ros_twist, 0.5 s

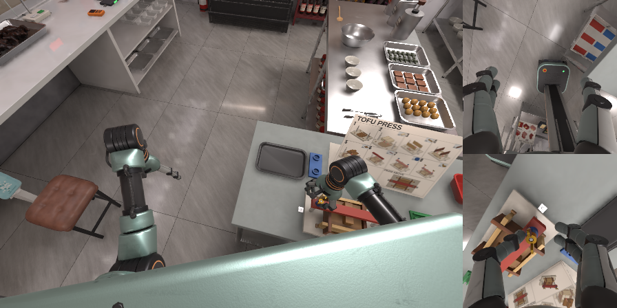R 321 -376 953, 0 0 -100, 94 34 0, 46, tips 0 -32 146, 12 31 146, -12 31 147. L 449 193 1055, 0 0 -100, 0 -100 0, 126, tips 0 75 145, 12 -74 147, -12 -74 147. Base. Camera 122 -14 1689, 52 -9 -85, -17 -99 0

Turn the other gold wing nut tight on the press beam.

right_twist: {linear: {x: 0.066, y: -0.007, z: 0.000}, angular: {x: 0.01, y: 0.01, z: 0.61}}
right_gripper: {position: 0.045}
right_thumb: {thumb_x: 0.000, thumb_y: 0.000, thumb_z: -0.002}
right_index: {index_x: 0.000, index_y: 0.000, index_z: 0.000}
right_middle: {middle_x: 0.000, middle_y: 0.000, middle_z: 0.000}
left_twist: {linear: {x: 0.000, y: 0.002, z: -0.001}, angular: {x: 0.00, y: 0.00, z: 0.00}}
left_gripper: {position: 0.126}
left_thumb: {thumb_x: 0.000, thumb_y: 0.000, thumb_z: 0.000}
left_index: {index_x: 0.000, index_y: 0.000, index_z: 0.000}
left_middle: {middle_x: 0.000, middle_y: 0.000, middle_z: 0.000}
cmd_vel: {linear: {x: 0.000, y: 0.000}, angular: {z: 0.000}}
